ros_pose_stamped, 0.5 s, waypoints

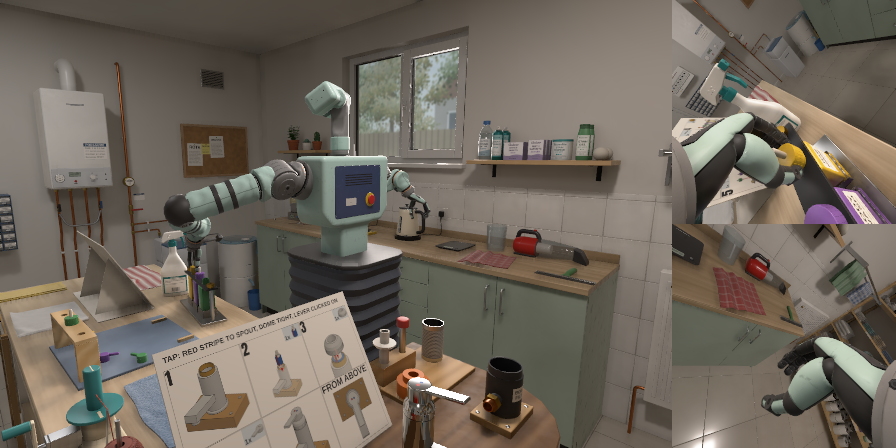R 30 -561 291, 0 0 -100, -72 -69 0, 40, tips 12 13 104, 18 66 105, 3 66 105. L 437 335 152, -1 2 -100, -99 17 1, 26, tips 13 -20 104, 17 -58 105, 3 -58 105. Base. Camera -973 1001 571, 69 -70 -17, -71 -70 -1
right_pose: {position: {x: 0.0301, y: -0.5609, z: 0.2905}, orientation: {x: 0.920, y: -0.391, z: -0.001, w: 0.002}}
right_gripper: {position: 0.0403}
right_thumb: {thumb_x: 0.0124, thumb_y: 0.0127, thumb_z: 0.1042}
right_index: {index_x: 0.0179, index_y: 0.0656, index_z: 0.1054}
right_middle: {middle_x: 0.0033, middle_y: 0.0657, middle_z: 0.1052}
left_pose: {position: {x: 0.4366, y: 0.3353, z: 0.1522}, orientation: {x: -0.645, y: 0.764, z: 0.010, w: 0.003}}
left_gripper: {position: 0.0255}
left_thumb: {thumb_x: 0.0127, thumb_y: -0.0198, thumb_z: 0.1041}
left_index: {index_x: 0.0174, index_y: -0.0580, index_z: 0.1053}
left_middle: {middle_x: 0.0032, middle_y: -0.0579, middle_z: 0.1051}
base: {forward: 0.0000, left: 0.0000, turn_left: 0.000}

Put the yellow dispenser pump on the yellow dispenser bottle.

right_pose: {position: {x: 0.0307, y: -0.5618, z: 0.2902}, orientation: {x: 0.920, y: -0.391, z: -0.001, w: 0.002}}
right_gripper: {position: 0.0405}
right_thumb: {thumb_x: 0.0122, thumb_y: 0.0129, thumb_z: 0.1042}
right_index: {index_x: 0.0180, index_y: 0.0657, index_z: 0.1053}
right_middle: {middle_x: 0.0033, middle_y: 0.0656, middle_z: 0.1052}
left_pose: {position: {x: 0.4362, y: 0.3358, z: 0.1510}, orientation: {x: -0.273, y: 0.962, z: 0.006, w: 0.002}}
left_gripper: {position: 0.0108}
left_thumb: {thumb_x: 0.0139, thumb_y: -0.0298, thumb_z: 0.1015}
left_index: {index_x: 0.0171, index_y: -0.0497, index_z: 0.1035}
left_middle: {middle_x: 0.0035, middle_y: -0.0547, middle_z: 0.1044}
base: {forward: 0.0000, left: 0.0000, turn_left: 0.001}
